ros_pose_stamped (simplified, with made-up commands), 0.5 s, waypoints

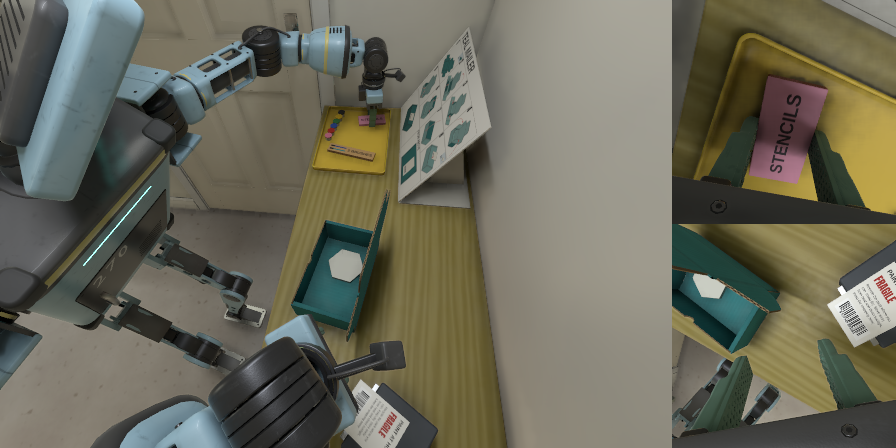R 585 -92 228, 0 33 -95, 72 -66 -23, 58. L 456 691 17, -1 0 -100, 34 -94 0, 44. Base. Camera 641 -152 668, -21 51 -83, 95 31 -5
right_pose: {position: {x: 0.5849, y: -0.0918, z: 0.2276}, orientation: {x: -0.908, y: -0.385, z: -0.063, w: 0.153}}
right_gripper: {position: 0.0576}
left_pose: {position: {x: 0.4564, y: 0.6906, z: 0.0174}, orientation: {x: -0.985, y: -0.170, z: 0.003, w: 0.001}}
left_gripper: {position: 0.0441}
base: {forward: 0.0000, left: 0.0000, turn_left: 0.000}

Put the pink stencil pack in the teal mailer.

right_pose: {position: {x: 0.5849, y: -0.0920, z: 0.2275}, orientation: {x: -0.908, y: -0.385, z: -0.063, w: 0.153}}
left_pose: {position: {x: 0.4595, y: 0.6674, z: 0.0745}, orientation: {x: -0.985, y: -0.170, z: 0.002, w: 0.001}}
left_gripper: {position: 0.0415}
base: {forward: 0.0000, left: -0.0002, turn_left: 0.000}
